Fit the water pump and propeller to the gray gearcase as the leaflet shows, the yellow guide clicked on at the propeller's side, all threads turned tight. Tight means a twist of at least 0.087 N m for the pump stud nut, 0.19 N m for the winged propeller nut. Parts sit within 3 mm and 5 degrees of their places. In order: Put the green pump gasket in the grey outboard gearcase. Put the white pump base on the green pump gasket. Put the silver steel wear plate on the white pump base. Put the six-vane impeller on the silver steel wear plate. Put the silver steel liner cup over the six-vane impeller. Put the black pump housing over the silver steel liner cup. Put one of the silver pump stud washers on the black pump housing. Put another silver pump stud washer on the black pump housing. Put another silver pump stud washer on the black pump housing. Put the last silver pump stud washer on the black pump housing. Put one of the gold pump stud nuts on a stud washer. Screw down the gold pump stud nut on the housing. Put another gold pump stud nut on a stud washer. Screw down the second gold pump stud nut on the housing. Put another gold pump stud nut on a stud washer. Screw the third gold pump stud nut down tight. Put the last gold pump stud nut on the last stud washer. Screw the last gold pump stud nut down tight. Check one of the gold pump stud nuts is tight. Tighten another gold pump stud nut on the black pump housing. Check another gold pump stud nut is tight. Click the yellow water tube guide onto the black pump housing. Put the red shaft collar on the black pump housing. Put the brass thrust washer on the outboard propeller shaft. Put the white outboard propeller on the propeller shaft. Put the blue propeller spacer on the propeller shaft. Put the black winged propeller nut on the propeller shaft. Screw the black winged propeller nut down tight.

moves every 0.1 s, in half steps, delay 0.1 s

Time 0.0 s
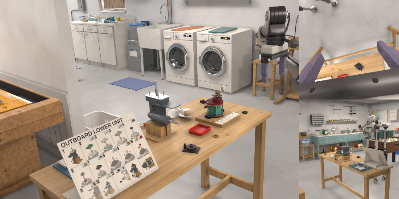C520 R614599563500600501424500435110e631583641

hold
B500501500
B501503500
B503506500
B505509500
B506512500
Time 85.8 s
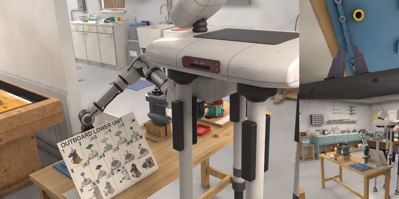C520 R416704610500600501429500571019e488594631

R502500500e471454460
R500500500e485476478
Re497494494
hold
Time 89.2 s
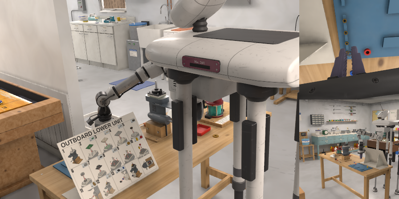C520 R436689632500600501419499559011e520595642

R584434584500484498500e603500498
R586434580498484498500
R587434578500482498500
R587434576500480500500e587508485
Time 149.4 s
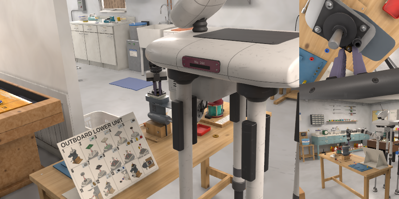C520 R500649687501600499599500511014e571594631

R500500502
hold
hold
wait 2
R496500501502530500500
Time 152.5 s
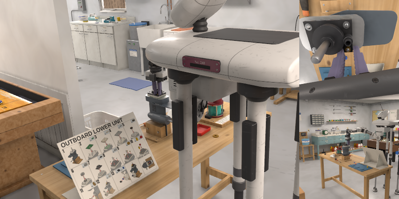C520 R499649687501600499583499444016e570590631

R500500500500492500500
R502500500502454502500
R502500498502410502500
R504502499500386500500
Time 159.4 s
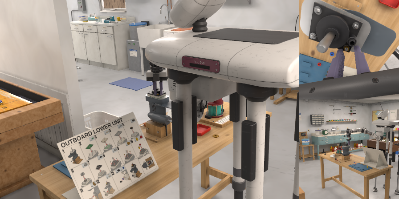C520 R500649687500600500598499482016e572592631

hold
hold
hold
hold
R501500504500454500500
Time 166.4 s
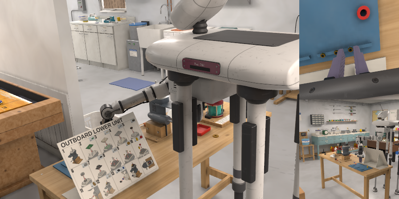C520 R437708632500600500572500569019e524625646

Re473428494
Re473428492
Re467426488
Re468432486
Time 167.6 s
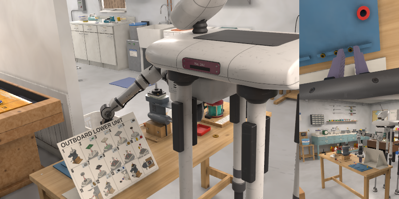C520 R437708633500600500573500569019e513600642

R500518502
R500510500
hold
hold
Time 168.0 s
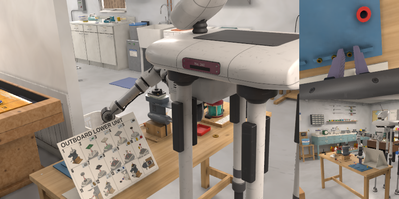C520 R437712633500600500573500569019e512602642

R500500500500498500495
hold
hold
hold
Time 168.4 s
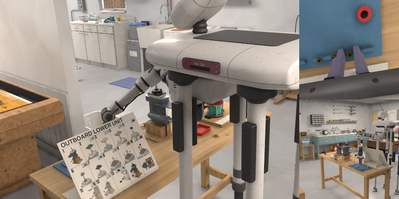C520 R437712633500600500572500569019e512602642

hold
R500500500500500500496
hold
R500500500500500500497
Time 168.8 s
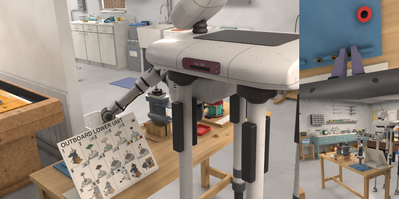C520 R437712633500600500572500569010e512602642

hold
hold
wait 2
R501472506
R506442519e530480500
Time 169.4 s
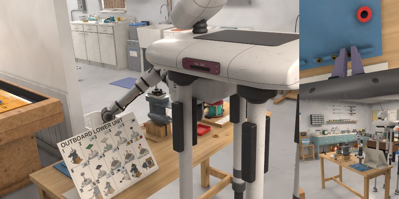C520 R437712633500600500572500569009e512602642

R514416544500498500500e552480503
R523408570e561474500
R527406586500496500500e555466495
R529408587500494500500e555486499
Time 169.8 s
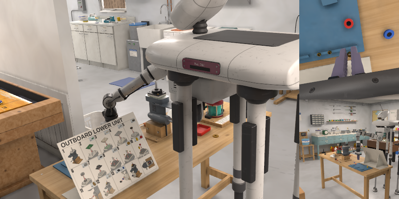C520 R440695643500600500571500570009e521597642

R535408585e559494500
R545410585500496498500e555492497
R552410581500496498500e555494495
R557412576500496500500e555498495
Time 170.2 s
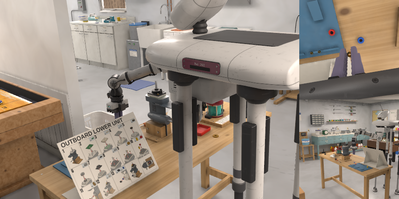C520 R448676661500600500568500573009e533594642

R565414573500496500500e552490491
R569414570500494500500e549498492
R572416566e547500492
R576420567500496498500e538490489
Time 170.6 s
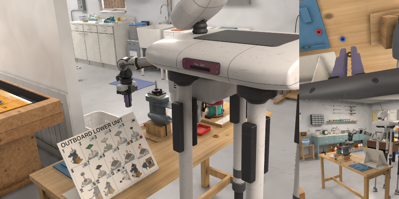C520 R461657676500600500566501575009e544593640

R580422569502494498500
R582426569502494500500
R585436576500494500500
R584454582
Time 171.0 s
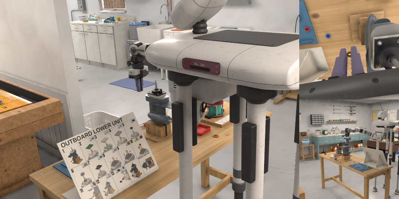C520 R478641690499600500563500578009e552590638

R578488583500496498500
R566518577500496498500
R547536557
R526538534
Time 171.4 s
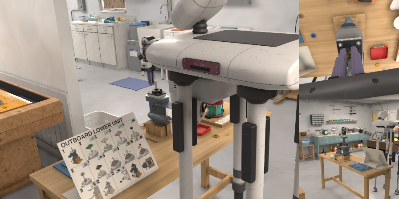C520 R493640706500600499561500579009e552592638

R510524515
hold
R500502500
hold
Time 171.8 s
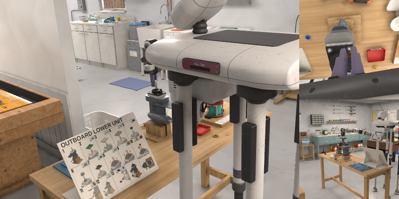C520 R495644710500600500561500580009e552595639

hold
R498506500
R498512498
R498516498
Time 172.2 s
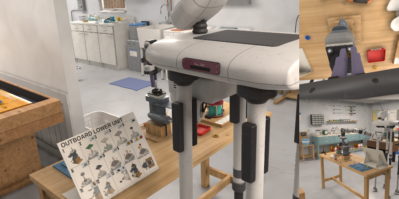C520 R495645709500600500561500579009e552595639

R500516500
R500516500
R500514500
R500508500
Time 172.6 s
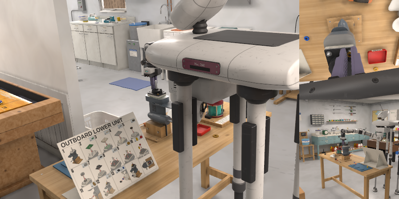C520 R495648709500600500561500579009e552597640

hold
hold
R500504500500548500500
R504504503500598500500
R504504501500624500500
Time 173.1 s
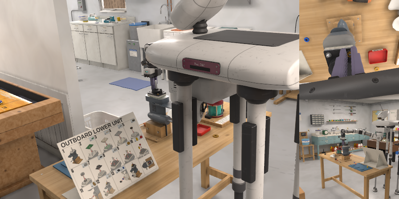C520 R495649710500600500576500565009e553596639

R504504501500618500500
R502504498498578500500
hold
R500504498500506500500
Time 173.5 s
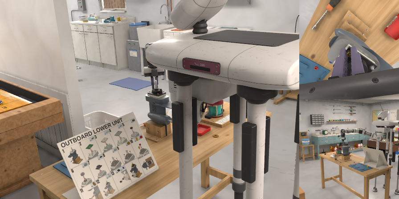C520 R496649710500600500600500506009e552595639

hold
hold
R498500498
R498496498
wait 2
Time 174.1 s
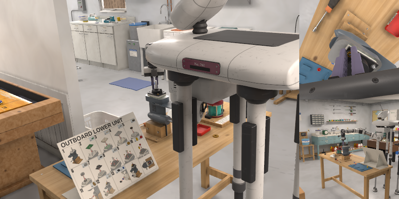C520 R496649710500600500600500503009e553594639

hold
R500496498498500500513
hold
hold
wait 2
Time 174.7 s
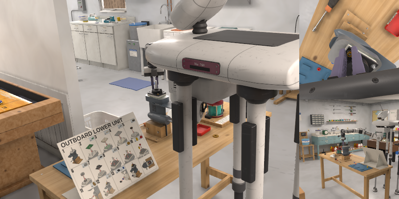C520 R496648710500600499600500503022e552594639

hold
R493504507500492500500
R482508518500478500500
R480510512500474500500
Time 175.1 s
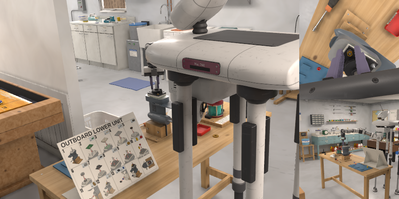C520 R495648710500600499600500505022e552595639

R489506489500484500500
R509502481
R519500492
R513500510
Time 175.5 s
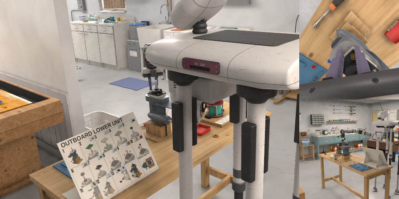C520 R494650710501600500598499517022e551595640

R489502519
R479502505
R488498482
R507498479
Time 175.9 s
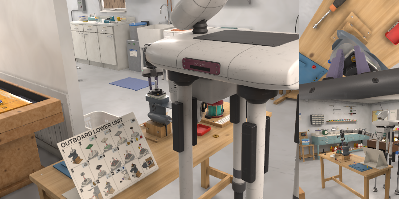C520 R493650712500600499599500517022e549596640

R521498491
R513498510
R491502519
R479502507
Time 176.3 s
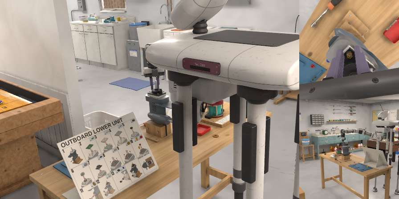C520 R496649711500600500599500517022e552596639

R486500484
R507498479
R521498491
R513498510
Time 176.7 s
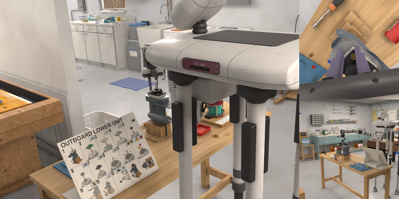C520 R494650710501600500599499517022e551596640

R489502519
R479502507
R488500482
R507498479
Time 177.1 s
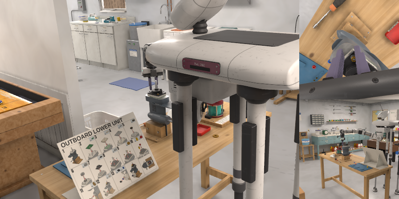C520 R493650712500600499599500517022e549596640

R519498492
R498500500500500500500
R502504502
hold
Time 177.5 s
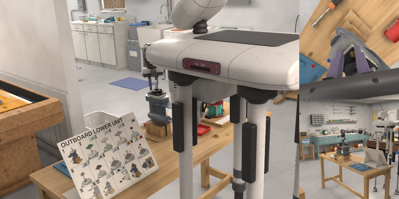C520 R494649710501600500599499517022e551595640

hold
hold
R507502505500500502500
R513502510
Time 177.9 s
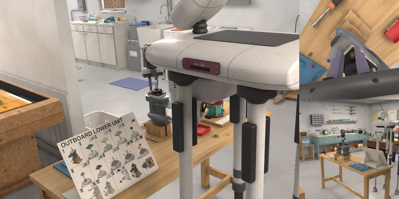C520 R494649710501600500599499517022e551595640

R500502514
R484500512
R485500494
R499500478
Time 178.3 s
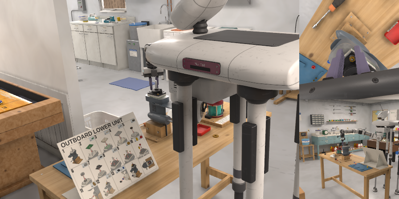C520 R494650712500600500599500517022e549597640

R516498486
R518498502
R502500516
R482504516
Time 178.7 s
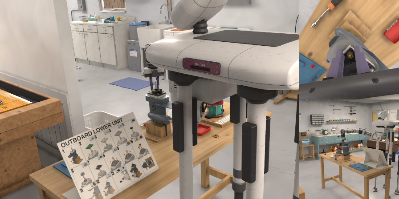C520 R496649711500600500599500517022e552596639

R482502496
R499498478
R516498486
R518498502
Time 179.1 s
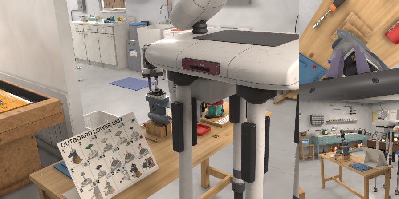C520 R494650711501600500599499517023e551596640

R502500516
R482502516
R483500494
R499500478
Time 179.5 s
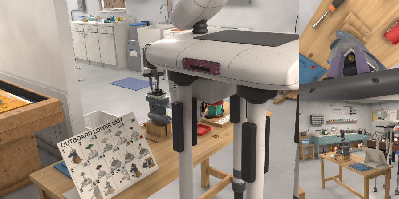C520 R494650712500600500599500517022e549596640

R516498486
R518498504
R502500518
R482502516
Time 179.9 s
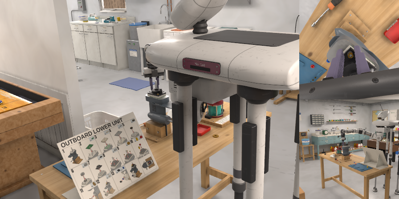C520 R496649711500600500599500517022e552596639

R483500494
R499500476
R516498486
R518498502
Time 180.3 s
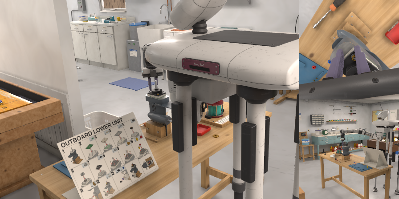C520 R494650711501600500599499517023e551596640

R502500518
R482504516
R483502494
R499498478
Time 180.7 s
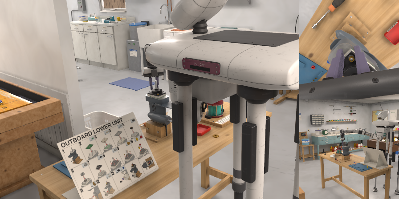C520 R493650712500600500599500517022e549596640

R516498486
R518498504
R502500516
R482502516
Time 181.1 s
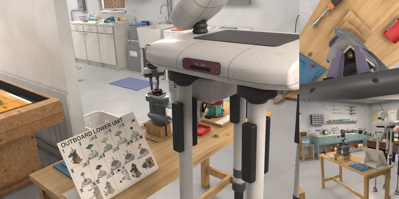C520 R496649711500600500599500517022e552596639

R483502494
R499500478
R516498486
R518498504
